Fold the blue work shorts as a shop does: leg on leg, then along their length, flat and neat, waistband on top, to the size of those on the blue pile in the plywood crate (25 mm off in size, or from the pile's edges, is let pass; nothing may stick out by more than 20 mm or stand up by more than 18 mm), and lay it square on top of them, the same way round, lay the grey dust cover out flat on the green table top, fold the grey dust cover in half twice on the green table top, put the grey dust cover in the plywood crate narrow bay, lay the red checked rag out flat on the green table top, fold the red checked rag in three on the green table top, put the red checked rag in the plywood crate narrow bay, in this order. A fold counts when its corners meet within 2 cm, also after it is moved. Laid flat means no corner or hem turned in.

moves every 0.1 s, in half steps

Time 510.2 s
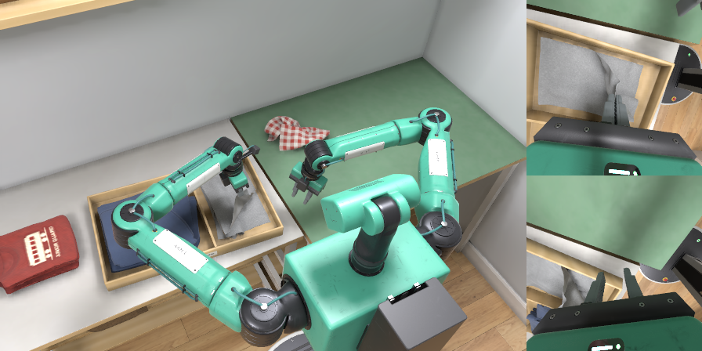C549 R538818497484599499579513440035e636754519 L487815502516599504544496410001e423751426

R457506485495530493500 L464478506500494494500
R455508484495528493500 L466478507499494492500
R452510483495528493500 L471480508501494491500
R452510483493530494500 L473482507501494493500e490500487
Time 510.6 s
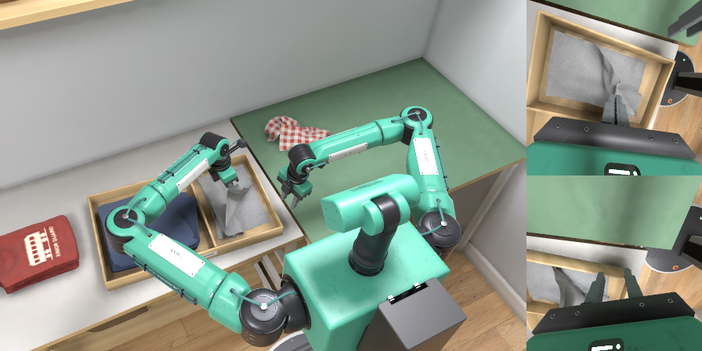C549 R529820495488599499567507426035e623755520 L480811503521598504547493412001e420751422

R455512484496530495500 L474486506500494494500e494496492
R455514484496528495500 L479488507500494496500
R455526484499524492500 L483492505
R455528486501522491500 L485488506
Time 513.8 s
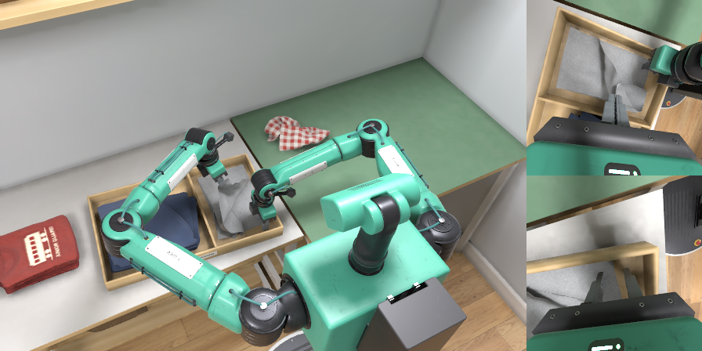C549 R508842489500600500536500407035e594766518 L472807506525597505550491414001e418751420

hold
hold
R502504499
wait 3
R502504499500500500495
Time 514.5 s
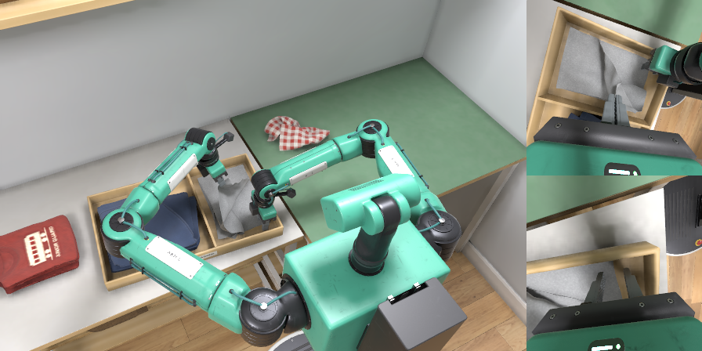C549 R508842489500600500536500407035e594766518 L472807506525597505550492414001e418751420

R500504500
R501504502500500500495
R500504504
R500504504497500499495
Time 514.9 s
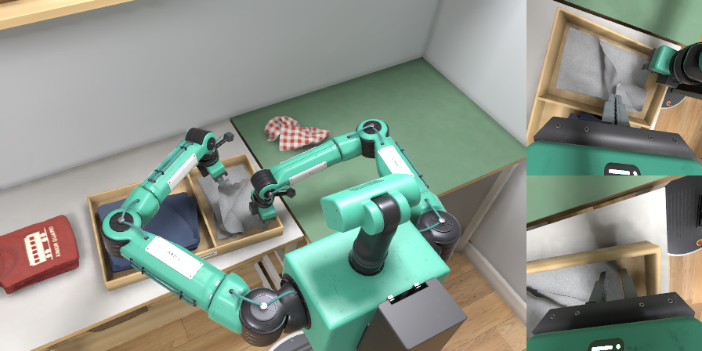C549 R508842489500600501536501407025e594766518 L472807506525597505550491414001e418751420

R500504504
R500504504500500500495
R500506506
R500506506500500500494e500498500
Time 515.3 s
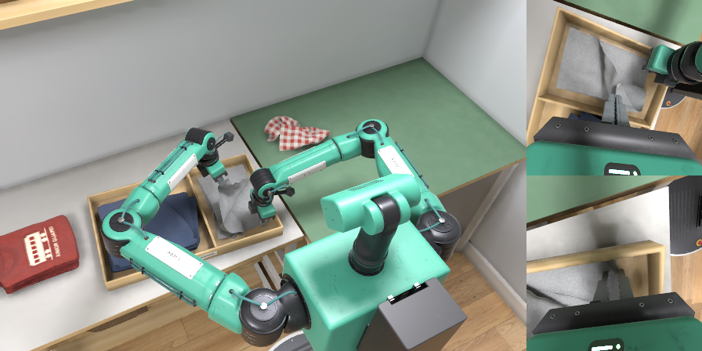C549 R507842490500600500536501407016e594766518 L472807506525597505550492414001e418751420

R500504506
R500506506500500500496
R500506504
R500506506
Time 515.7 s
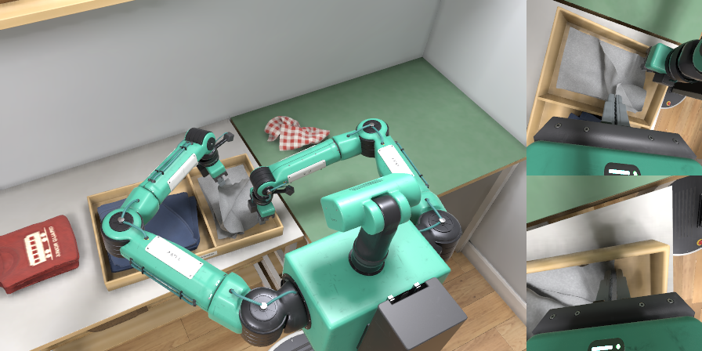C549 R507842492500600500536500407009e593765518 L472807506525597505550492414001e418750420

R500506506
R500506506
hold
hold
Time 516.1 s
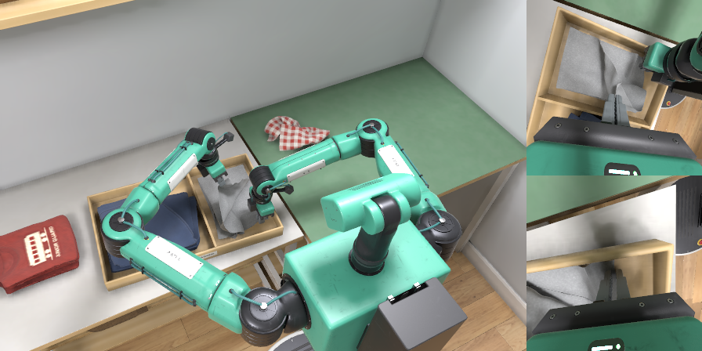C549 R507842492499600500536500407009e593765518 L472807506525597505550492414001e418750420

hold
R503502501
R501498502
R502490504
R502482504
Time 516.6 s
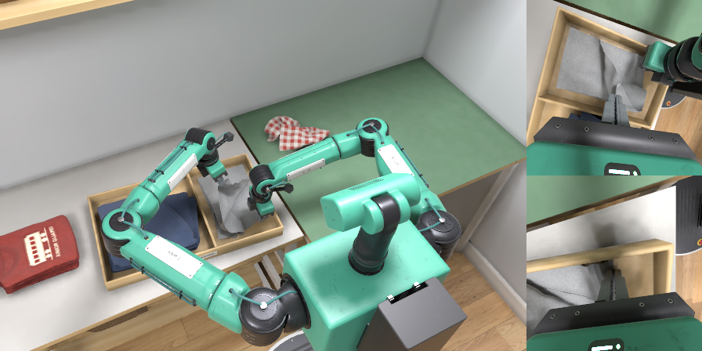C549 R507841493500600500536500407005e593765518 L472807506525597505550491414001e418750420

R502476504500500500495
R499476503
R499478503
R500482504 L502498499
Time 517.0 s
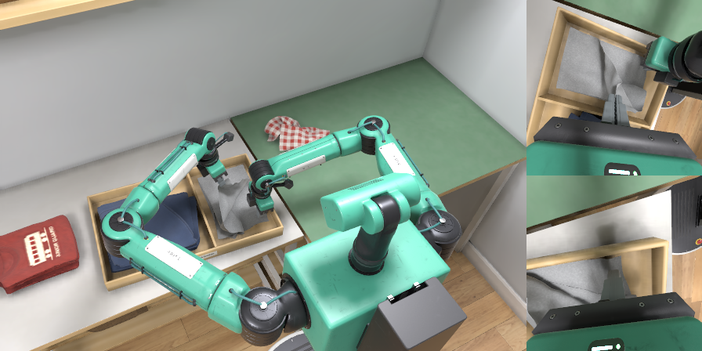C549 R506837494500600500536500407000e594762518 L472807506525597505550491414001e418750420

hold
hold
hold
R504500494500500500514
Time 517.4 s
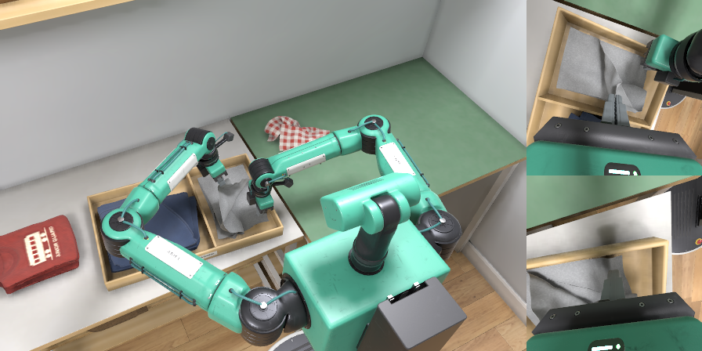C549 R506836494500600500536500407000e594762518 L472807506525597505550491414001e418750420

R504502490500500500540
R505506485
R506510482
R505516485
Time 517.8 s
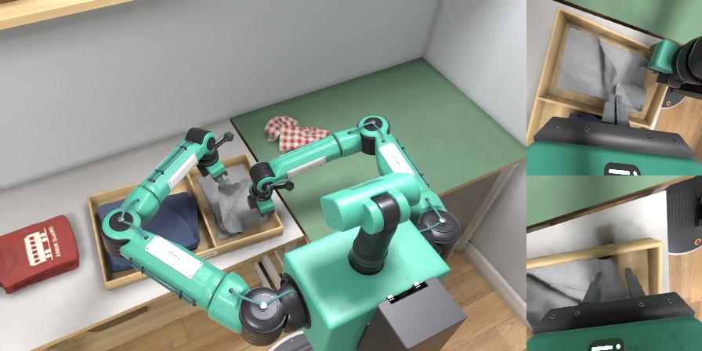C549 R507837492500600500536500407040e594763518 L472807506525597505550491414001e418750420

R502520490
R502520495
R501518497
R502514499
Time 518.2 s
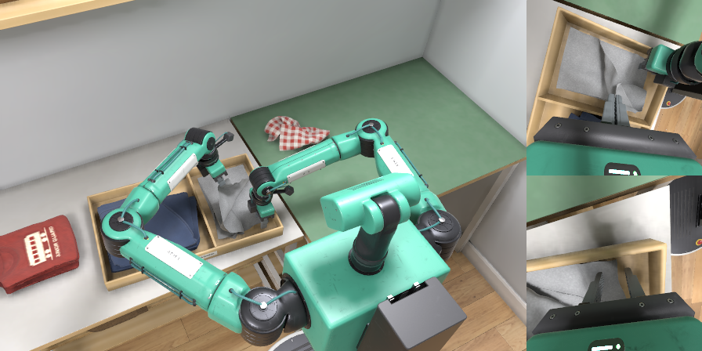C549 R507842491500600500536500407040e593765518 L472807506525597505550491414001e418750420

R502508499
hold
R502504499
hold
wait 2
